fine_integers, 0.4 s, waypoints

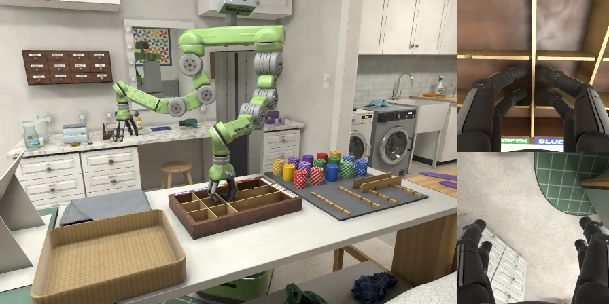R 180 -560 172, 0 0 -100, 100 2 0, 126, tips 18 -74 147, 18 74 147, -18 74 147, -18 -74 147. L 578 116 48, 0 2 -100, 68 -73 -1, 18, tips 18 17 146, 18 -17 146, -18 -16 146, -18 17 146. Base. Camera 1583 441 535, -92 -28 -27, -28 96 -1
17998,-56010,17186,-22035,-22378,6,12610,1842,-7386,14666,1842,7368,14672,-1842,7368,14672,-1842,-7369,14672,57775,11629,4766,-29092,-11394,-76,1846,1848,1741,14621,1842,-1705,14644,-1842,-1628,14644,-1842,1713,14614,0,0,0

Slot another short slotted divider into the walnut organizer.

18005,-56024,17175,-22043,-22386,19,12610,1842,-7381,14669,1842,7362,14674,-1842,7362,14674,-1842,-7362,14675,55925,14041,10845,-28731,-12366,-17,1818,1848,1763,14609,1842,-1714,14645,-1842,-1695,14643,-1842,1712,14610,7,7,4
